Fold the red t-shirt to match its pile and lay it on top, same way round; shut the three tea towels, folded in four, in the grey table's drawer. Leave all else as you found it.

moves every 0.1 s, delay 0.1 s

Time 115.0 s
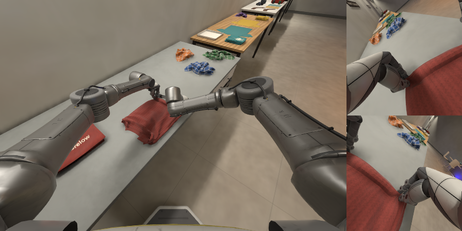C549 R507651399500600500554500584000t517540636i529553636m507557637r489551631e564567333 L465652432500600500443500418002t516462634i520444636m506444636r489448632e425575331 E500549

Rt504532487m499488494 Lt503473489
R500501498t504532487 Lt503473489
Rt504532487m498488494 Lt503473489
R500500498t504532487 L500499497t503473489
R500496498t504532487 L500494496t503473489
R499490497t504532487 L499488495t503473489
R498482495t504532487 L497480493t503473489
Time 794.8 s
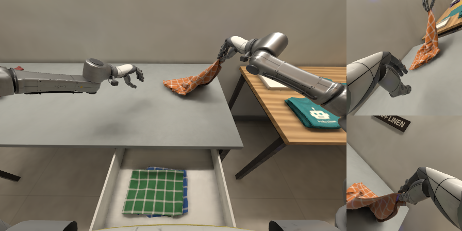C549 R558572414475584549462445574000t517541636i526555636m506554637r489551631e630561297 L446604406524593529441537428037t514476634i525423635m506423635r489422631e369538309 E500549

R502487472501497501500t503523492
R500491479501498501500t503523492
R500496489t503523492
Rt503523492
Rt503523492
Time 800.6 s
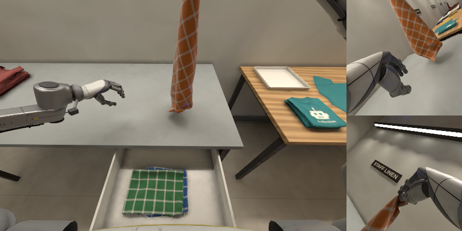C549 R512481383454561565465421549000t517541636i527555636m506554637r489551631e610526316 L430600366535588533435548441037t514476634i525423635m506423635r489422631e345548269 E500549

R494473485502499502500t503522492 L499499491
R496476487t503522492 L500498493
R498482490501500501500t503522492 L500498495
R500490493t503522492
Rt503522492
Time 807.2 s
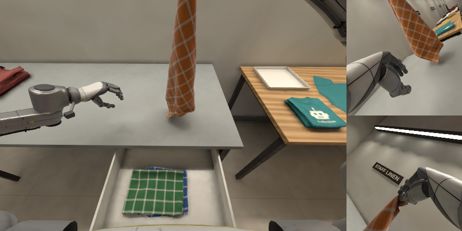C549 R509485378453560565465420549000t517541636i527555636m506554637r489551631e611529316 L429600364536588532435548441037t514476634i525423635m506423635r489422631e344547267 E500549

Rt503522492
Rt503522492
Rt503522492
Rt503522492
R515502500500500499500t503522492
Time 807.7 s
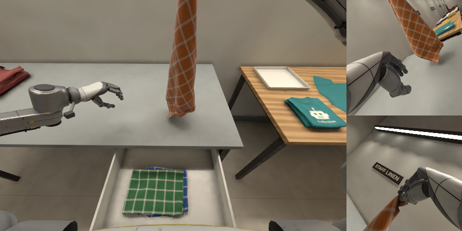C549 R509485378453560565465420549000t517541636i527555636m506554637r489551631e611529316 L429600364536588532435548441037t514476634i525423635m506423635r489422631e344547267 E500549

R536505503499500498500t503522492
R551510505497500498500t503522492
R555515505497500498500t503522492
R552521505497500498500t503522492
R548526506496500498500t503522492 L500500499
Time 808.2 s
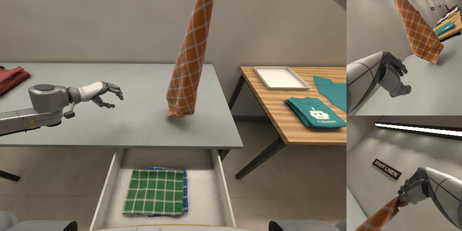C549 R530491380455564563463423552000t517541636i527555636m506554637r489551631e627532301 L429600364536588532435548441037t514476634i525423635m506423635r489422631e344547267 E500549

R545530506496500498500t503522492
R543534505497500498500t503522492
R542537505497500497500t503522492e521504466
R540538505497500497500t503522492e518500467
R536539505496500498500t503522492
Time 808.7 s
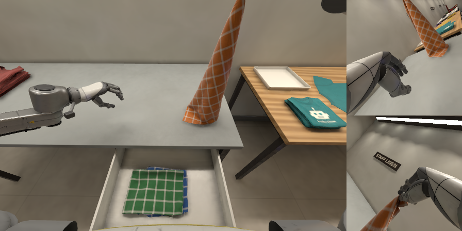C549 R553509383458569559460428556000t517541636i527555636m506554637r489551631e640535282 L429600364536588532435548441037t514476634i525423635m506423635r489422631e344548267 E500549

R533540505496501498500t503522492
R529537506496501497500t503522492
R524533505497500497500t503522492
R517524505497500498500t503522492
R511515504496500497500t503522492
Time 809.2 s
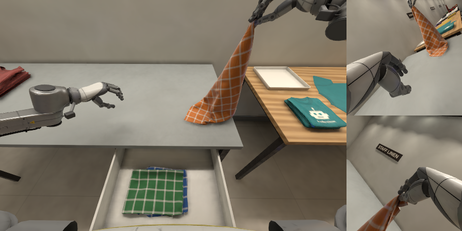C549 R568528386461574555457432560000t517541636i527555636m506554637r489551631e644536273 L429601364536588532435548441037t514476634i525423635m506423635r489422631e344548267 E500549

R506507503t503522492
Rt503522492
Rt503522492
Rt503522492
Rt503522492
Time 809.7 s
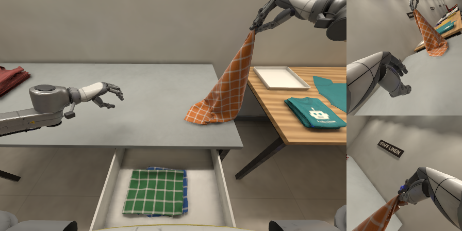C549 R571532388462576552456436562000t517541636i526555636m506554637r489551631e644535273 L429601364536588532435548441037t514476634i525423635m506423635r489422631e344548267 E500549

Rt503522492
Rt503522492
R498499499t503522492
Rt503522492
Rt503522492
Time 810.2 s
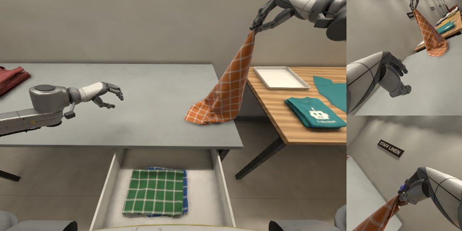C549 R571532388463577552456436562000t517541636i526555636m506554637r489551631e644536273 L429601364536588532435548441037t514476634i525423635m506423635r489422631e344548267 E500549

Rt503522492
Rt503522492
Rt503522492
Rt503522492
Rt503522492
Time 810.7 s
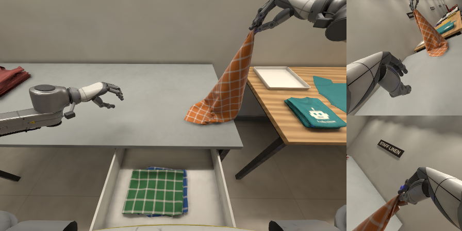C549 R570532388463576552456436562000t517541636i526555636m506554637r489551631e644535273 L429601364536588532435548441037t514476634i525423635m506423635r489422631e344548267 E500549

Rt503522492
Rt503522492
Rt503522492
Rt503522492
Rt503522492
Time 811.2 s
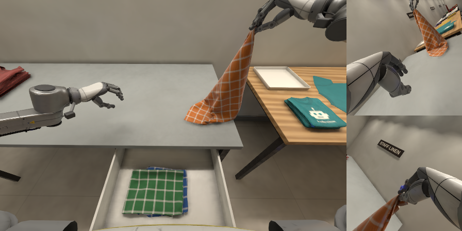C549 R571532388463576552456436562000t517541636i526555636m506554637r489551631e644535273 L429601364536588532435548441037t514476634i525423635m506423635r489422631e344548267 E500549

Rt503522492
Rt503522492
Rt503522492 L501499499t500499500i500501500m500501500r500501500
Rt503522492 L508500499499500501500t500498500m500500501r500502500
Rt503522492 L518501498498499502500t500493499i500503500m500501500
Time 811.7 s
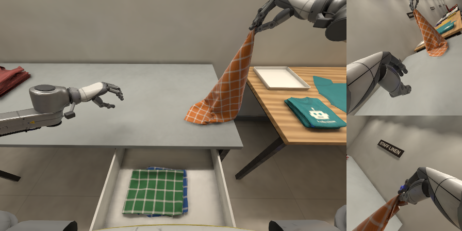C549 R570532388463576552456436562000t517541636i526555636m506554637r489551631e644535273 L430601364535588532435548441036t514475634i525423635m506423635r489423631e344547268 E500549

Rt503522492 L531502498497499503500t500499500i500502500m500502500
Rt503522492 L541504498496499504500t500495499i500503499
Rt503522492 L545505499495499505500t500502500i500499500
Rt503522492 L544505499495499505500t500502501i500499501e525474547
Rt503522492 L543506499496499505500i500499501
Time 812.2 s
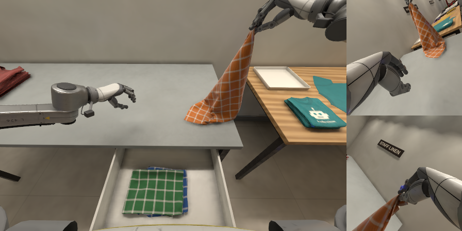C549 R570532388463577552456436562000t517541636i526555636m506554637r489551631e643535273 L448604363529592526433539437030t515471633i525426635m506425635r489424631e352537287 E500549

Rt503522492 L543507499496499506500
Rt503522492 L543508499495499506500
Rt503522492 L543508500495499505500
Rt503522492 L543509500496499505500e542488542
Rt503522492 L542509500496499505500
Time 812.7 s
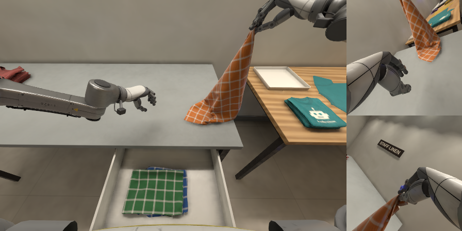C549 R570532388463577552456436562000t517541636i526555636m506554637r489551631e643535273 L471609363520596518432527432032t515473635i525425636m506425635r489424631e371529310 E500549

Rt503522492 L542509501496499505500
Rt503522492 L542510501496499505500
Rt503522492 L541512502496499505500
Rt503522492 L541513504496499504500e551496527
Rt503522492 L540513507496499504500
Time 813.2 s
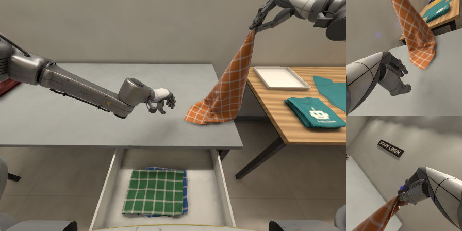C549 R570532388463577552456436562000t517541636i526555636m506554637r489551631e643535273 L493615364510599511431515429032t515473635i525425636m506425635r489424631e396526326 E500549

Rt503522492 L540514508496500504500
Rt503522492 L539516509496499504500
Rt503522492 L538516510496499504500
Rt503522492 L531513508497500503500e546500509
Rt503522492 L523509506498500502500
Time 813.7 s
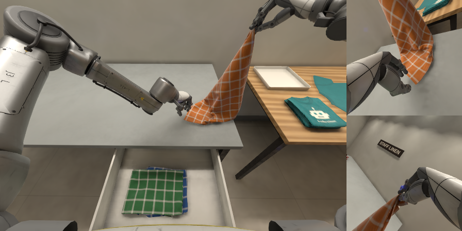C549 R570532388463577552456436562000t517541636i526555636m506554637r489551631e643535273 L512623368503600503431504428032t515473635i525425636m506425635r489424631e419525334 E500549

Rt503522492 L512505503
Rt503522492
Rt503522492
Rt503522492
Rt503522492
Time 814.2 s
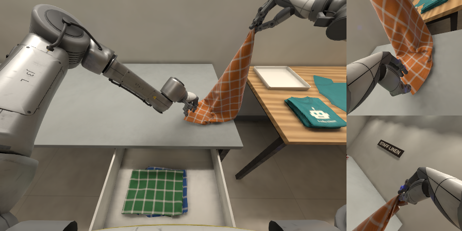C549 R570532388463576552456436562000t517541636i526555636m506554637r489551631e643535273 L518626370501600501431501428032t515473635i525425636m506425635r489424631e428525335 E500549

Rt503522492
Rt503522492 L498499499
Rt503522492
Rt503522492
Rt503522492
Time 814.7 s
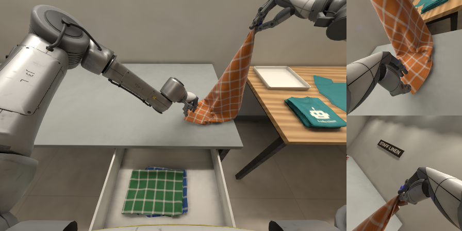C549 R570532388463576552456436562000t517541636i526555636m506554637r489551631e643535273 L518626370501600501431501428032t515473635i525425636m506425635r489424631e428525335 E500549

Rt503522492 L499499500
Rt503522492
Rt503522492 L499499499
Rt503522492
Rt503522492
Rt503522492
Rt503522492
Rt503522492
Rt503522492 L499501499
Rt503522492 L499504499
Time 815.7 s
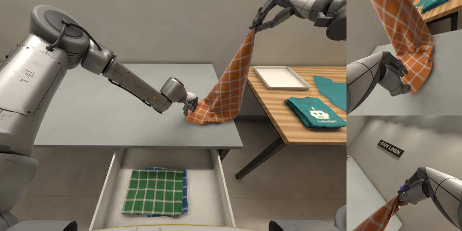C549 R570532388463576552456436562000t517541636i526555636m506554637r489551631e643535273 L518626370501600501431501428032t515473635i525425636m506425635r489424631e427526335 E500549

Rt503522492 L499508499
Rt503522492 L499512500
Rt503522492 L499513500
Rt503522492 L499511499
Rt503522492 L499507498
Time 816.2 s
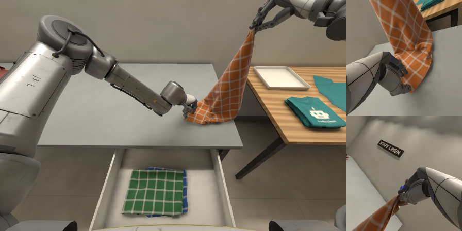C549 R570532388463576552456436562000t517541636i526555636m506554637r489551631e643535273 L518631371501600501431501428032t515473635i525425636m506425635r489424631e427532336 E500549

Rt503522492
Rt503522492
Rt503522492
Rt503522492
Rt503522492
Rt503522492 L499501499
Rt503522492
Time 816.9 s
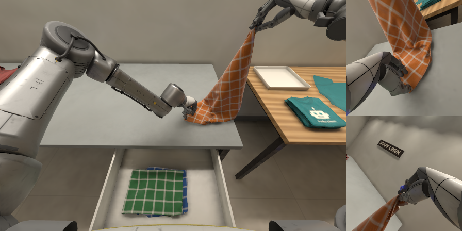C549 R570532388463576552456436562000t517541636i526555636m506554637r489551631e643535273 L518633371501600501431501428032t515473635i525425636m506425635r489424631e427533336 E500549

Rt503522492 L499501499
Rt503522492
Rt503522492 L499501499
Rt503522492 L499502499
Rt503522492
Rt503522492 Lt500500499
Rt503522492
Rt503522492 L499502499
Rt503522492 L499502499
Rt503522492
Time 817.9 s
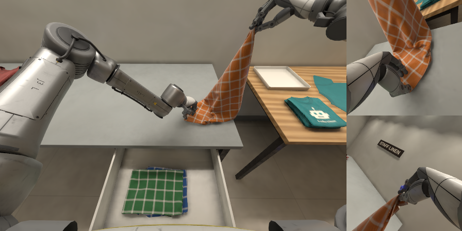C549 R570532388463576552456436562000t517541636i526555636m506554637r489551631e643535273 L518633371501600501431502428032t515474634i525426636m506425635r489424631e427533336 E500549

Rt503522492
Rt503522492
Rt503522492 Lt500501501i500501500m500501501r500501500
Rt503522492 L498502499500499501500t500497501i500505500m500504500r500504500
Rt503522492 L498503499m500505500r500505500
Rt503522492 Lt501495500i500506500m500505500r500505500
Rt503522492 L498503499t501494500i500506500m500505500r500505500
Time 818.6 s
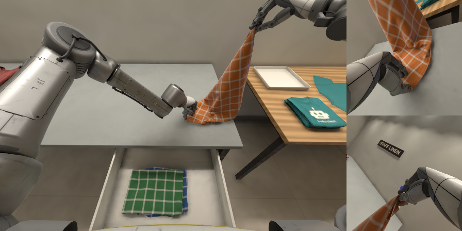C549 R570532388463576553456435562000t517541636i526555636m506554637r489551631e643535273 L518633371500600501432501427026t515472635i525430636m506430635r489429631e428533336 E500549

Rt503522492 Lt501494500i500506500m500505500r500505500
R499499499t503522492 L499502499t501494500i500506500m500505500r500505500
Rt503522492 L499502498t501493500i500506500m500505500r500505500
Rt503522492 Lt501493500i500506500m500505500r500505500
Rt503522492 L498502499t501493500i500506500m500505500r500505500
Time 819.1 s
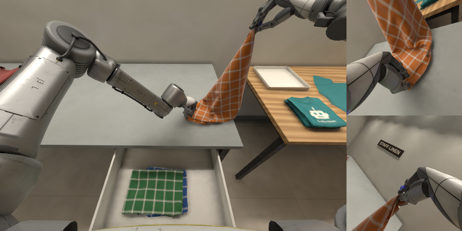C549 R570532388463576552456436562000t517541636i526555636m506554637r489551631e643535273 L518633370500600501432501427010t516466635i525440636m506439636r489438631e428533336 E500549

Rt503522492 L498501499t501492499i500507499m500505500r500505500
Rt503522492 Lt501492499i500507499m500505500r500505500
Rt503522492 Lt501493500m500506500r500505500
Rt503522492 L499502498t501496500m500506500r500505500
Rt503522492 Lt501492498i499504499m500503499r500505500
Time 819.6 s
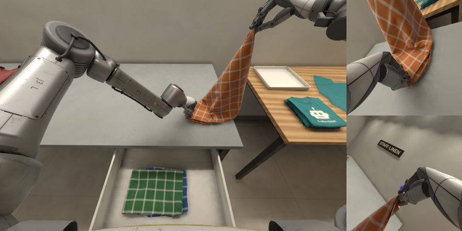C549 R570532388463576552456436562000t517541636i526555636m506554637r489551631e643535273 L517633371500600501432501427000t516462636i525447635m506445637r489446631e427533336 E500549

Rt503522492 L498503498t502484495i498507497m500505497
Rt503522492 Lt503477492i497511496m500507496
Rt503522492 Lt503476491i496512495m499508496
Rt503522492 Lt503477492i496512495
Rt503522492 Lt503477492
Rt503522492 Lt503477492
Rt503522492 Lt503477492
Rt503522492 Lt503477492
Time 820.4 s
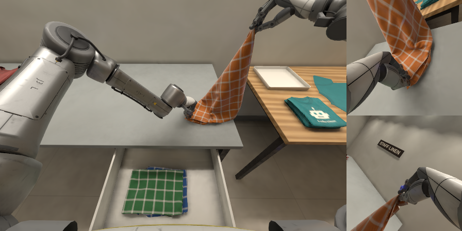C549 R570532388463576552456436562000t517541636i526555636m506554637r489551631e643535273 L517633370500600501432501427000t517460636i525446636m506445636r489449631e427533336 E500549

Rt503522492 L499502499t503477492
Rt503522492 L499499499t503477492
Rt503522492 L499495499t503477492
Rt503522492 L499489499t503477492
Rt503522492 L499484500t503477492
Rt503522492 L499481500t503477492
Rt503522492 L499481500t503477492
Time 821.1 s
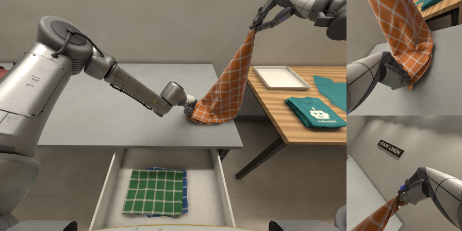C549 R570532388463576552456436562000t517541636i526555636m506554637r489551631e643535273 L517629370500600501432501427000t517460636i525446636m506445636r489449631e427528335 E500549

Rt503522492 L499481500t503477492
Rt503522492 L499482501t503477492
Rt503522492 L499485500t503477492e504484497
Rt503522492 L499488499499501500500t503477492
Rt503522492 L499493499t503477492
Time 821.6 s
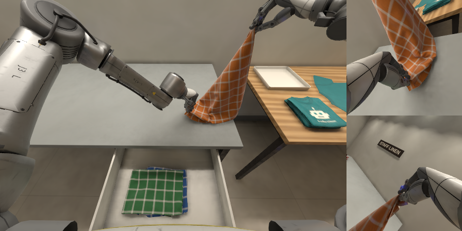C549 R570532388463576552456436562000t517541636i526555636m506554637r489551631e643535273 L517620371500600501431501427000t517460636i525446636m506445636r489449631e427519334 E500549

Rt503522492 Lt503477492
Rt503522492 Lt503477492
Rt503522492 Lt503477492
Rt503522492 L499499499t503477492
Rt503522492 Lt503478492
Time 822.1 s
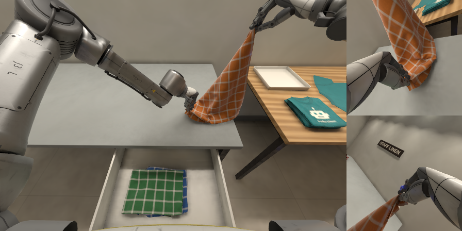C549 R570532388463576552456436562000t517541636i526555636m506554637r489551631e643535273 L517619371500600500431500428000t517459636i526446636m506445636r489449631e428518333 E500549

Rt503522492 Lt503478492
R498499498t503522492 L498496499501500499500t503477492
R498499497t503522492 L496487499502500498500t503477492
R497499494t503522492 L493476499502500498500t503478492
R496498492t503522492 L489465499503500497500t503478492
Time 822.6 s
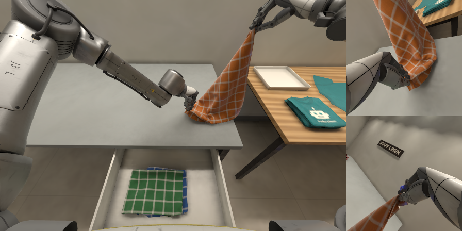C549 R570532387463576552456436562000t517541636i526555636m506554637r489551631e643535272 L516615371502600502431503428000t517459636i526446636m506445636r489449631e424516332 E500549

R495499490t503522492 L486459498504500496500t503478492e479476489
R495500490499499499500t503522492 L484457499504501496500t503477492
R495500491t503522492 L483458499504501496500t503478492
R495500491t503522492 L482461499504500496500t503478492
R495500491t503522492 L481462499504500496500t503478492
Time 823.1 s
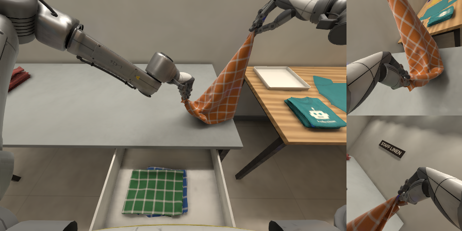C549 R568533383463577552455436562000t517541636i526555636m506554637r489551631e644534269 L509595372509599509431513429000t517459636i526446636m506445636r489449631e410505325 E500549

R494499491t503522492 L480464498503501496500t503478492
R494499491500499500500t503522492 L479465498503501496500t503478492e477483481
R494500491t503522492 L478467498504500496500t503478492
R494500491t503522492 L478470498504500497500t503478492
R494500491499499500500t503522492 L477473498504501497500t503478492
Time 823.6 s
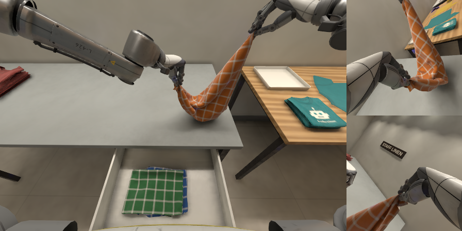C549 R566533379462577551454436562000t517541636i526555636m506554637r489551631e645533267 L500577372516597516432522430000t517459636i526446636m506445636r489449631e399498317 E500549

R494500491t503522492 L476475498504501496500t503478492
R493500491499500499500t503522492 L474478498503500496500t503478492
R493500491t503522492 L473479498503500496500t503478492
R493501491500499499500t503522492 L473480497503501496500t503478492
R493502491t503522492 L472481496503501497500t503478492
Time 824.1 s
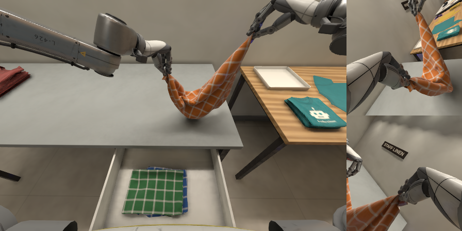C549 R563533375463578550454438563000t517541636i526555636m506554637r489551631e645532265 L487563371523595523433533433000t517459636i526446636m506445636r489449631e381497304 E500549

R493502492499499499500t503522492 L469481496503501497500t503478492
R493501492t503522492 L468481496503501497500t503478492
R492501491t503522492 L466482495503501497500t503478492
R493502491499500500500t503522492 L465483495503501496500t503478492
R493502491t503522492 L463483495503500496500t503478492
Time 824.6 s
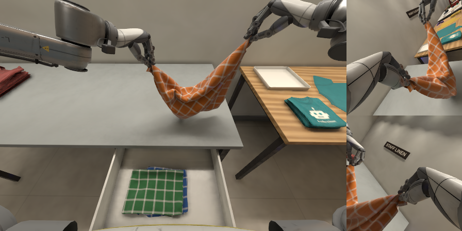C549 R560535371463579549452439563000t517541636i527555636m506554637r489551631e646532264 L470554370529591528434540436000t517459636i526446636m506445636r489449631e367497289 E500549

R492503491499499499500t503522492 L462484494503500497500t503478492
R492504492t503522492 L461485493503501497500t503478492
R492503492t503522492 L460487493503501497500t503478492
R492504491t503522492 L459488493503501497500t503478492
R492504491499499499500t503522492 L458489493503501497500t503478492
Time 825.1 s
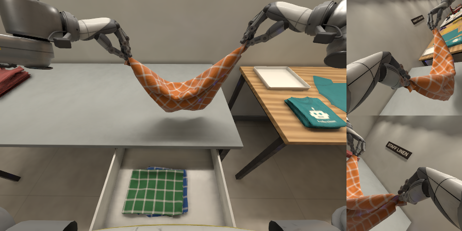C549 R556537367463580548451440563000t517541636i527555636m506554637r489551631e646533264 L450546367535587533436549440000t517459636i526446636m506445636r489449631e357498270 E500549

R491504492t503522492 L457490493503501497500t503478492e489503471
R491504492t503522492 L455492493503500497500t503478492e487512473
R491504492499500500500t503522492 L453495493502500497500t503478492e485519474
R491504492t503522492 L457496493502501497500t503477492e486523479
R493503494499499499500t503522492 L465498494501501498500t503477492e489520484
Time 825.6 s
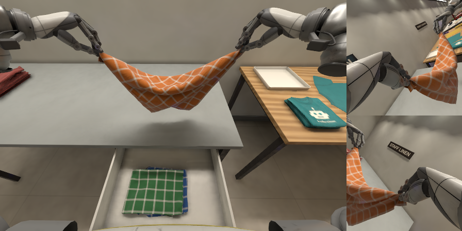C549 R552540363464581546450441564000t517541636i527555636m506554637r489551631e646535266 L427542364541583538439556444000t517459636i525446636m506445636r489449631e349506255 E500549

R496502496t503522492 L476500496501501499500t503478492
Rt503522492 L489499498t503478492
R501500498t503522492 Lt503477492
Rt503522492 Lt503477492
Rt503522492 Lt503477492
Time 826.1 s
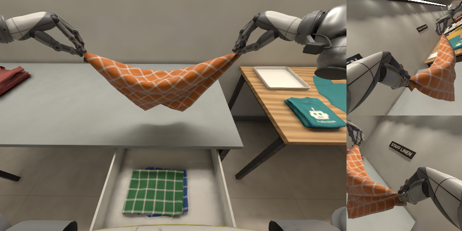C549 R550541362464582545449442564000t517541636i527555636m506554637r489551631e646535266 L419542363543582539439558445000t517459636i526446636m506445636r489449631e348510252 E500549

Rt503522492 Lt503478492
Rt503522492 Lt503478492
Rt503522492 L500499498t503478492
Rt503522492 L500499498t503477492
Rt503522492 Lt503477492
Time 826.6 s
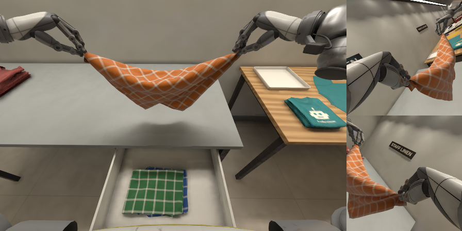C549 R550541362464582545449442564000t517541636i527555636m506554637r489551631e646535266 L419542363543582539439558445000t517459636i526446636m506445636r489449631e348510252 E500549

Rt503522492 Lt503478492
Rt503522492 Lt503478492
Rt503522492 Lt503478492
Rt503522492 Lt503477492
R501501498t503522492 L500501498t503477492
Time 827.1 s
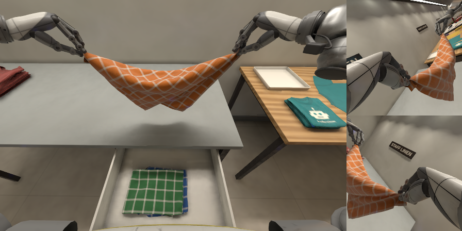C549 R550541362464582545449442564000t517541636i527555636m506554637r489551631e646535266 L419542363543582539439558445000t517459636i526446636m506445636r489449631e348510252 E500549

R502504498t503522492 L499503498t503478492
R503508498t503522492 L497507498t503478492
R504510497t503522492 L496510497t503478492
R505512497t503522492 L496511497t503477492
R505512497t503522492 L496511497t503477492
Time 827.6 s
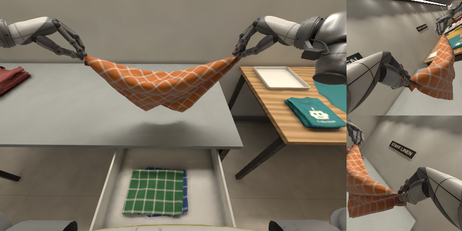C549 R552545362464582545449442564000t517541636i527555636m506554637r489551631e647537264 L417546363543582539440558445000t517459636i526446636m506445636r489449631e347511251 E500549

R504513497t503522492 L496512497t503478492
R505513498t503522492 L496512497t503478492
R504511498t503522492 L496510497t503478492e498506500
R503508498t503522492 L497507498t503477492
R502504498t503522492 L498505498t503478492
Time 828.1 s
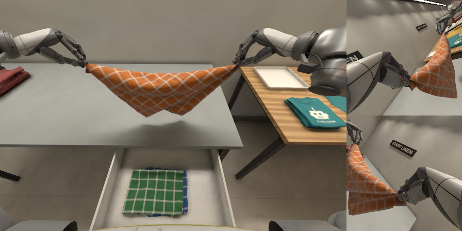C549 R554551361464581545449442564000t517541636i527555636m506554637r489551631e647539261 L416551362543582539439558445000t517459636i526446636m506445636r489449631e346513251 E500549

Rt503522492 Lt503478492
Rt503522492 Lt503478492
Rt503522492 Lt503478492
Rt503522492 Lt503478492
Rt503522492 Lt503478492
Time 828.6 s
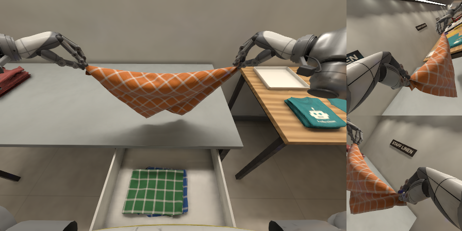C549 R554552361464582545449442564000t517541636i527555636m506554637r489551631e648539261 L415553362543582539439558445000t517459636i526446636m506445636r489449631e346514250 E500549

Rt503522492 Lt503478492
Rt503522492 Lt503478492
Rt503522492 Lt503478492
Rt503522492 Lt503478492
Rt503522492 Lt503478492
Rt503522492 L501498499t503478492
Rt503522492 Lt503478492
Rt503522492 Lt503478492
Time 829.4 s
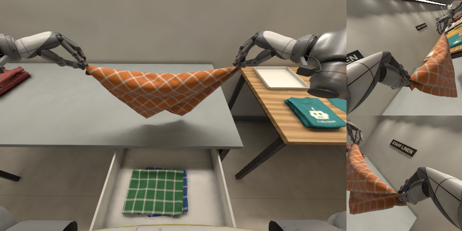C549 R554552361464582545449442564000t517541636i527555636m506554637r489551631e648539261 L415553362543582539439558445000t517459636i526446636m506445636r489449631e346514251 E500549

Rt503522492 L500499498t503478492
Rt503522492 Lt503478492
Rt503522492 Lt503478492
Rt503522492 Lt503478492
Rt503522492 Lt503478492
Rt503522492 Lt503478492
Rt503522492 Lt503478492
Rt503522492 Lt503478492
Rt503522492 Lt503478492
Rt503522492 Lt503478492
Rt503522492 Lt503478492
Rt503522492 Lt503478492
Rt503522492 Lt503478492
Rt503522492 Lt503478492
Rt503522492 Lt503478492
Rt503522492 Lt503478492
Rt503522492 Lt503478492
Rt503522492 Lt503478492
Rt503522492 Lt503478492
Rt503522492 Lt503478492
Rt503522492 Lt503478492
Rt503522492 Lt503478492
Rt503522492 Lt503478492
Rt503522492 Lt503478492
Rt503522492 Lt503478492
Rt503522492 Lt503478492
Rt503522492 Lt503478492
Rt503522492 Lt503478492
Rt503522492 Lt503478492
Rt503522492 Lt503478492
R500500507t503522492 L500500507500499500500t503478492
R500503527500501500500t503522492 L499502527500498500500t503478492e505495528
R499507545499501499500t503522492 L499507545499497501500t503478492e508497543
R498511554t503522492 L500512554499497501500t503478492
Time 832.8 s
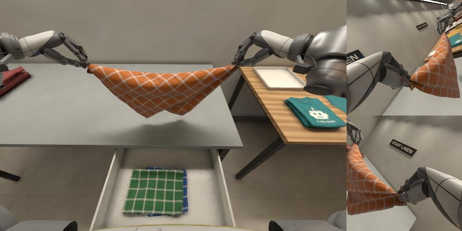C548 R554553369464582545450442564000t517541636i527555636m506554637r489551631e645544272 L415554370542582539440558444000t517459636i526446636m506445636r489449631e348513261 E500549

R498514554499501499500t503522492 L500514554499497501500t503478492
R499518550t503522492 L499518550500496501500t503478492
R499523547500502499500t503522492 L499522546500496501500t503478492
R500529545500502498500t503522492 L499528545500496502500t503478492
R500534544t503522492e478518531 L500533544500496502500t503478492
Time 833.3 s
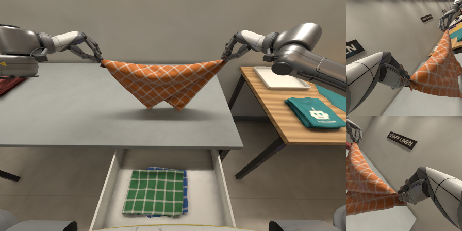C549 R553563396466584543449445566000t517541636i527555636m506554637r489551631e635554291 L415564397539584539442555440000t517459636i526446636m506445636r489449631e356516285 E500549

R500538542500501499500t503522492 L500538542500496501500t503478492
R499540539500501499500t503522492 L499540538500496501500t503478492
R499542535499502499500t503522492 L499542534500496502500t503478492
R500543530t503522492 L499543530500496502500t503478492
R501544525500501499500t503522492 L500544525500496501500t503478492
